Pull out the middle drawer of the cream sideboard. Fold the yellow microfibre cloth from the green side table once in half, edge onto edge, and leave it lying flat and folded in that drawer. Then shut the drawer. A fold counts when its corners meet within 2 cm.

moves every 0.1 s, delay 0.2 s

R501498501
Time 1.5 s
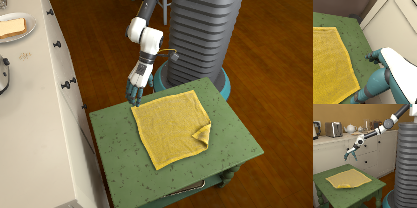C553 R486676396500600500452500412096t515488623i521606624m504606625r487607622l472604602e505591489

hold
Ri501500500r500489501l500498501
Ri502500500m501500500r500458494l502476507
Ri502500500m502500500r502437467l506446496
Rm502500500r503450448l507439468
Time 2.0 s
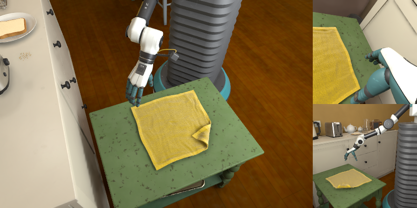C553 R486676396500600500452500412096t515488623i522605624m504606625r487590622l472597606e505592490

Rr502477457l505462455
R501498500l501489465
Rl500500486
Rt500501500i501499500m500499500r500501495l500501494
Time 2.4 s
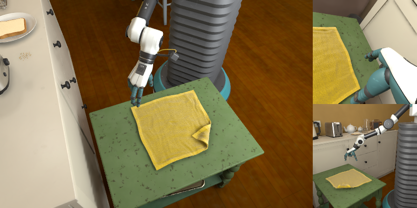C553 R486676396500600500452500412096t515488623i523606624m506606625r490539571l479538566e505591490

R496499503500500502500t500512501i500485501m500488500
R487500506501501504500i500485501
R474503512502502506500t500514501i500487500m500488500
R462504516503503508500t500512500i500489500m500488500
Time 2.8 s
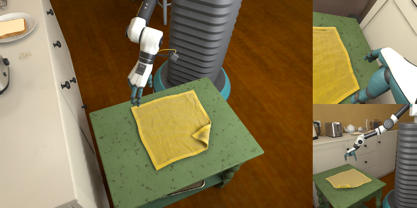C553 R484677397498600501452500412083t515497624i523593626m506597625r490540566l478539560e504592490

R454504521504504508500t500513500i500489500m500488500
R450503524503505508500t500506500i500495500m500489500
R449503526502506507500t500505500i500496500m500495500
R449503527501507506500t500501500i500499500m501500500
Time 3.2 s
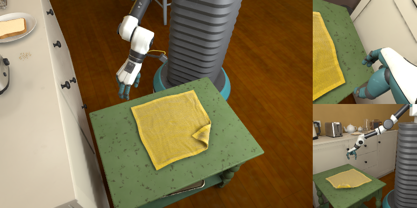C553 R467679404488599505448498415056t515511624i523581625m506583625r490540566l478539560e499592493

R449502528500508506500t500510499i500494499m500497499r500500498l501500498
R450501529500508505500t499500500i500499500m500499500r500500499l501500499
R451501531499508505500t500509499i500495500m500493499r500500499l500500499
R451499531497508506500t500498500i500502500m500500501r500500501l500500501
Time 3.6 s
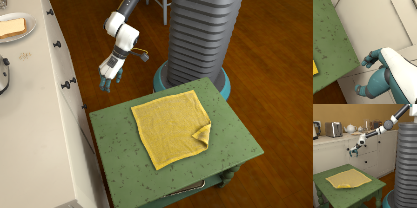C553 R447681415482598507440495420047t515517624i523577625m506580625r490540565l479539559e491594498

R452500533496508508500i500502500m500501500
R454500534495506510500
R458500535494502514500
R464501536493496520500
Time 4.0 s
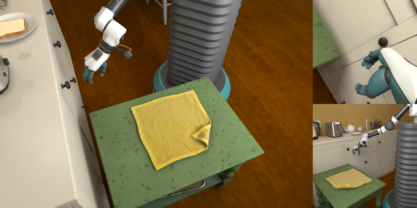C553 R427681426473596505433485427049t515515624i523579625m506579625r490540566l479539560e485596506

R474498534494492523500
R485495530495490523500
R491491527496490521500
R495489527497492519500
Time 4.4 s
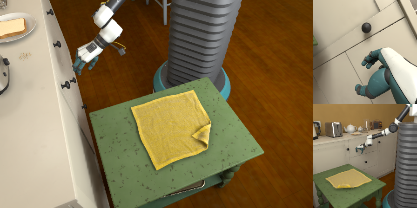C553 R415681439448585494446462425050t515515624i523579625m506580625r490540566l479539560e487604520

R495486529498494518500
R496485529497495517500
R496484529497495516500
R496483527498494514500
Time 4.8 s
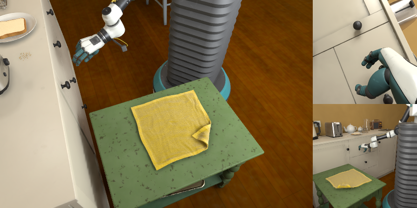C553 R411676449431571485464448422050t515515624i523579625m506580625r490540566l479539560e493609532

R495482528499493514500
R495482528499492513500
R495482526500490512500
R492481525502487511500
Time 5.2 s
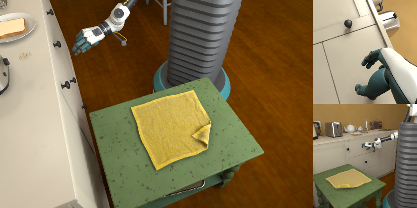C553 R409670460421557476482442421050t515515624i523579625m506580625r490540566l479539560e498612541

R490482524504485510500
R489482524505483508500
R488481524506480506500
R486479524507478504500
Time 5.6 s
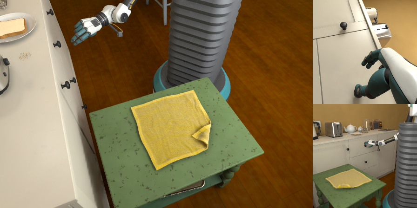C553 R405664469420548463504444417050t515515624i523579625m506580625r490540566l479539560e495611549

R486480523509478501500
R486480521510479498500
R489485517510483497500
R493489512508488497500
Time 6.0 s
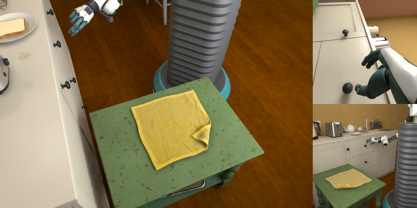C553 R400656477432552448530454416050t515515624i523579625m506580625r490540566l479539560e483605559

R497494505504494498500
hold
R501498499500499499500
hold
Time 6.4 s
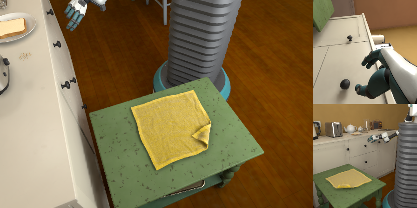C553 R398654480440557445537459417050t515515624i523579625m506580625r490540566l479539560e477601562

hold
R501498500
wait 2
R501500500
R501504500e499506499
R501510500e499512500
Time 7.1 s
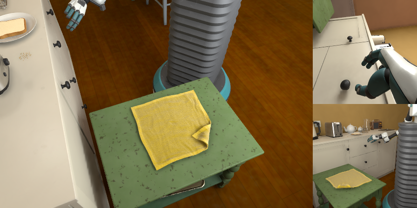C553 R398654480440558444538459417050t515515624i523579625m506580625r490540566l479539560e477601562

R501516500e499518501
R501519500e499521501
R501522500e499523499
R501526500e499525496
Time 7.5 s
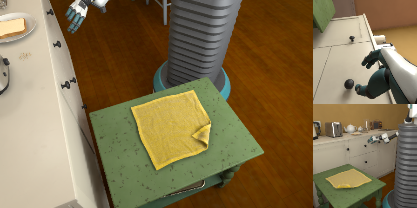C553 R398660481440558444538459417050t515515624i523579625m506580625r490540566l479539560e477607562

R501527499e499525495
R501525499e499525498
R501523500e499524501
R501522501e498524502
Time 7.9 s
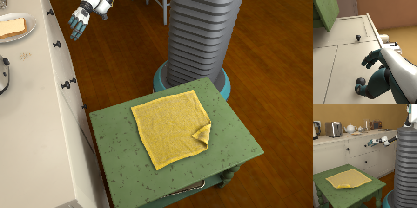C553 R398671480440558444538459417050t515515624i523579625m506580625r490540566l479539560e476617561

R501523501e498524501
R501521500e498523503
R501521500e498523502
R501522500501500500500e498523501
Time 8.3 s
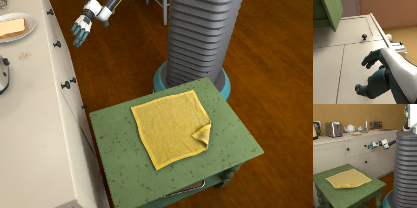C553 R398680481440558444538459417050t515515624i523579625m506580625r490540566l479539560e476626562

R501522500e498523501
R501520500e498523502
R501522501e498523501
R501521500e498523501
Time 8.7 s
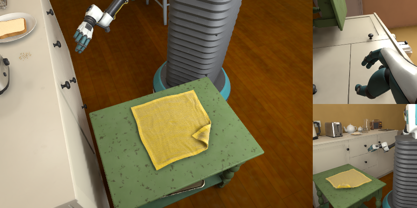C553 R398689481440559445538460417050t515515624i523579625m506580625r490540566l479539560e475635563

R501521500e498523502
R501521500e498523503
R501522501e498524502
R501521501e497523503
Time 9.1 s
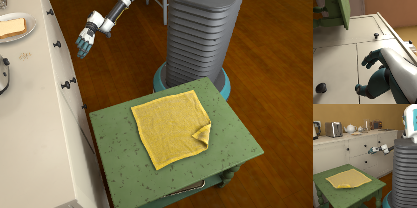C553 R398699481440559445538460417050t515515624i523579625m506580625r490540566l479539560e475644564

R501521500e497523503
R501521500e497523503
R501521500e497523503
R501521500e497522503
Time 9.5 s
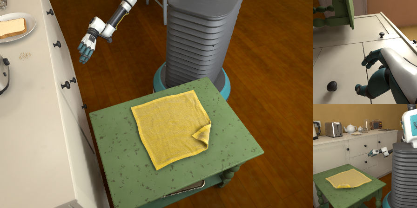C553 R398708481440559445538460417050t515515624i523579625m506580625r490540566l479539560e474653566

R501520500e496521503
R501520500e496521503
R501519500e496520504
R501519500e495520504
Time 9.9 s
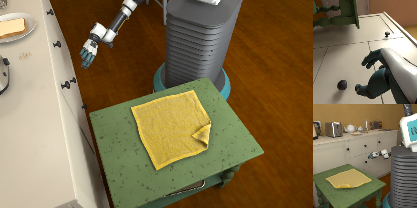C553 R398717481440559445538460417050t515515624i523579625m506580625r490540566l479539560e472661568

R500516500499500501500e494518506
R500512500e491514509
R500507499e492509507
Re496505503
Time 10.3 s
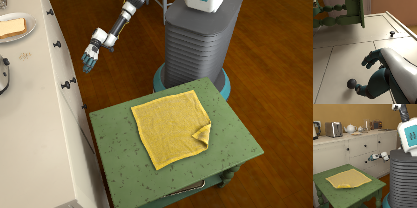C553 R398724481440558445538459417050t515515624i523579625m506580625r490540566l479539560e470667570

hold
hold
hold
hold
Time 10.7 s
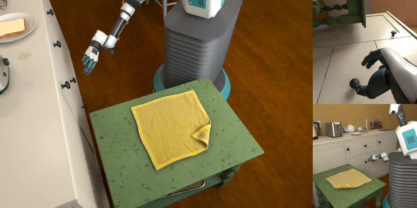C553 R398725480440558444538459417050t515515624i523579625m506580625r490540566l479539560e468667572

hold
R493501497t500501500
R485504492i500499500m500499500
R477508487
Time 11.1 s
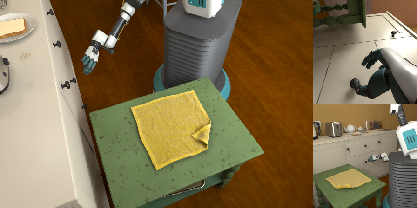C553 R398726480440558444538459417050t515515624i523579625m506580625r490540566l479539560e468668571

R474509485
R474509485
R477508487
R481508489
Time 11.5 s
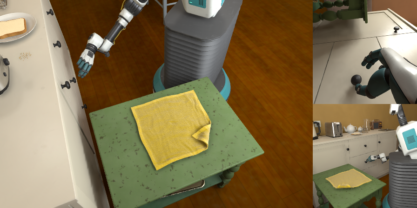C553 R388729475440558444538459417048t515516624i523578625m506579625r490540566l479539560e465675556

R485507490
R488506491500501501500
R490505492
R495503495500500500500
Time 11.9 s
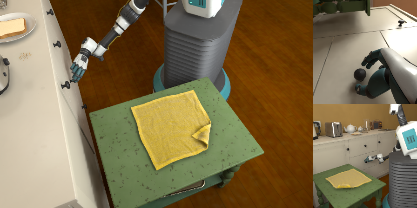C553 R381733470440558444538459417048t515516624i523578625m506579625r490540566l479539560e462677543

Rt500505500i500495500m499497501
R497499500
Ri500495500
Rt500503500i500495500m499497501
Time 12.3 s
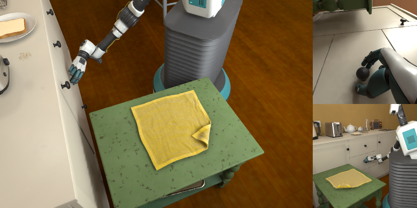C553 R380734469440557443539459418044t515518624i523576625m507577624r490540566l479539560e461678539

Rt500503500i500496500
Rt500503500i500495500
R496498500t500503500i500496500m499502501
Rt500503500i500496500
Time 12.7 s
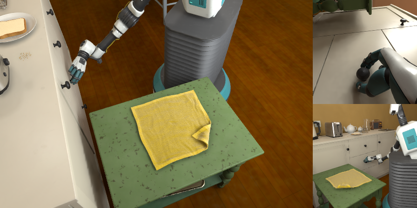C553 R380734469441557443539459418036t515522624i523570625m507576624r490540566l479539560e461678539

Rt500503500i500495500
R497498500t500499500i500499500
Rt501509498i499495498m499496501r500500499l500500499
Rt502523493i498488496m499490499r500500497l501500497
Rt504535486i498482493m499483496
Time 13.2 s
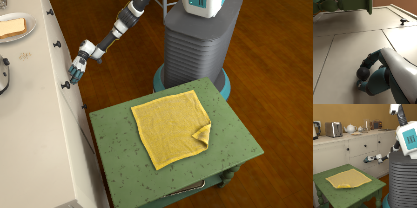C553 R380734469441557443539459418032t515526624i524567625m507577623r490540566l479539560e461678538

Rt504532487i498482494r500500497l501501497
Rt505531487i497479493m498487498r500500497l501500497
R499495499i496476492m499496501l500500498
Rt506529488i496474491r500500497l500500498
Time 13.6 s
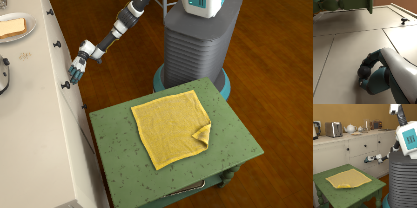C553 R379735469440557444538459417016t514534622i524567625m507563620r490540562l479540556e461678538

Rt506529487l500500498
Rr500501497l500501498
hold
R503495501
R512495504t507530487i497474490m500500502r500501498l500501498
R525495509
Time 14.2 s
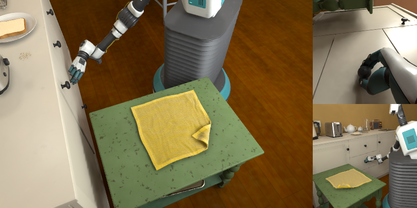C553 R379735469440558444539459417016t513533622i523566626m506562620r490541558l479540553e461678539

R540495516
R551495520t507531486i498478492m499495497r499502499l500501500
R555495522
R554495521
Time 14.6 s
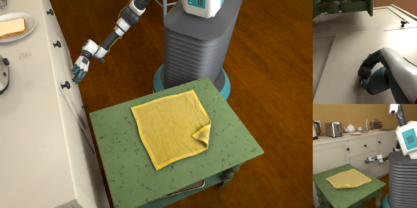C553 R388735472440557444538459417017t512533623i523566626m506562622r490541556l478541551e468678554

R554495521m500498500
R554495521
R554496522
R554496522
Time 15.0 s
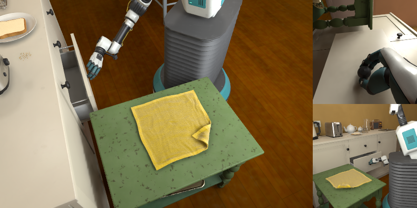C553 R407735480440557445538459417016t513533623i524566626m506560621r490543556l478542551e478673572

R555496522
R554496522
R554496522
R554496522
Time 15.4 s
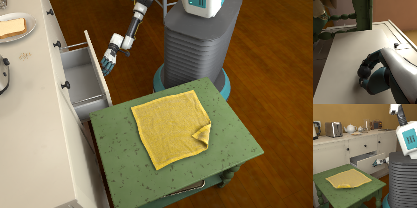C553 R426735488440557444538459417016t513533623i524566626m506560621r489543556l478542551e487667584

R554496522
R552496522
R550496521
R544496518t505530486i496476491m500499500
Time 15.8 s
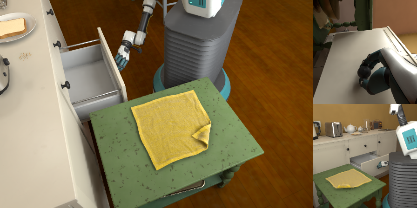C553 R444735496440557444538459417016t513533623i524567626m506560621r489543556l478542551e500663591

R534496515
R522496510
hold
R506496503
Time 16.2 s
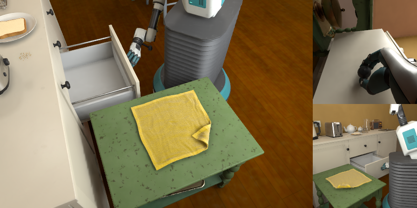C553 R459735502440557444538459417015t513534622i524567626m506561621r489543556l478542551e511660594

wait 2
Rt504523491i498481494m500499500
Rt501508498i499493499
Rt500499500i500501500m500501500
Rt500497500i499504500m500503500
R503496502t500496499i499505499m500505500
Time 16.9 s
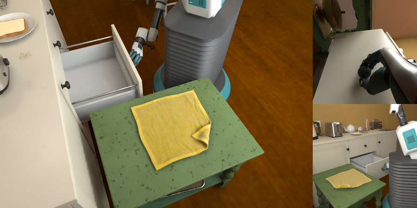C553 R460735502440557444538459417017t512533623i524567626m506561621r489543556l478542551e512660594

Rt502484501i499512499m500517503r500498504l501498503
Rt503482501i500511498m500521503r500499503l500499503
Rt503487501i500506499m500515503r500498507l500499504
Rt502497501i500499500m500501501r500500504
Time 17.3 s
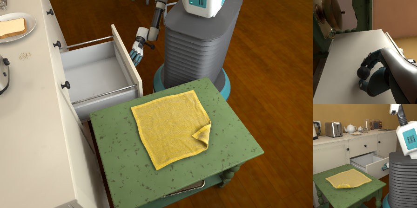C553 R461734503440557444538459417038t513522623i523577626m506573623r490542558l478541553e512659595

Rr500500504l501498504
Rr500500502
Rt500501500r500500502l501499503
Rr500500502
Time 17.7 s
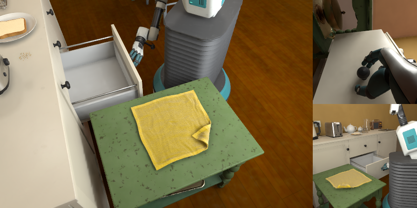C553 R461734503440557444538459417049t515515625i523579625m506579625r490541563l478539557e512659595

hold
Rr500499501
hold
hold
hold
R501497500
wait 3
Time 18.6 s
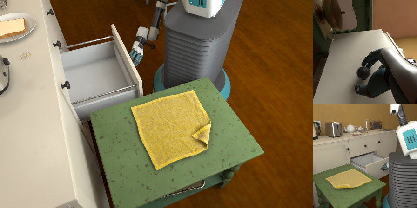C553 R461734503440557444538459417048t515515624i523578625m506578625r490540566l479539559e512659595

R508495505499500500500
R516490511
R527484513498497499500
R532479507496493500500
